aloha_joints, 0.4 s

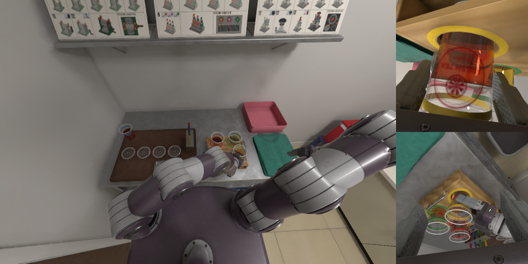R joints 66 19 30 94 23 51 -140, 262 -471 307, 19 31 -93, -85 53 1, 94. L joints -61 67 33 60 32 -36 -12, 405 -291 109, 63 -49 -60, 61 79 -1, 78. Torso joints 902. Base. Camera 15 -7 929, 59 -2 -81, -4 -100 0
[-1.064, 1.162, 0.583, 1.052, 0.564, -0.624, -0.214, 0.83, 1.143, 0.335, 0.519, 1.649, 0.393, 0.896, -2.447, 1.00, 0.902, 0.000, 0.000, 0.000]

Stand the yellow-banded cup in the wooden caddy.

[-1.063, 1.244, 0.567, 0.980, 0.551, -0.659, -0.204, 0.78, 1.142, 0.338, 0.518, 1.645, 0.393, 0.897, -2.445, 1.00, 0.902, 0.000, 0.000, 0.000]
